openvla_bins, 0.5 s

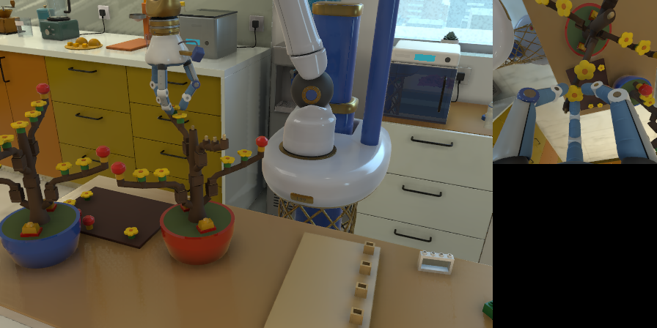R -157 -124 960, 3 92 39, -94 16 -30, 22, tips 0 -20 145, 16 10 145, -16 9 145. Base. Camera 585, 1 -91 -42

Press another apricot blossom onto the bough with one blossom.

127 135 133 128 128 128 14 128 128 128 127 129 128 129 128 127 128 128 128
